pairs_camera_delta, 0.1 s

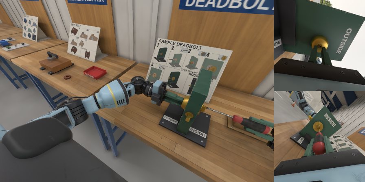R 407 119 403, -86 -34 37, 27 -93 -24, 29. L 182 44 485, 85 35 -40, 0 -76 -65, 15. Base. Camera 491, 0 -76 -65

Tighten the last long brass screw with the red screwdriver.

R: position x=-5 y=-3 z=+2 rotation rx=-6.0 ry=-2.5 rz=+2.8 grip=-29 | L: position x=+0 y=+0 z=+0 | base forward=+0 left=+0 turn_left=+0.0
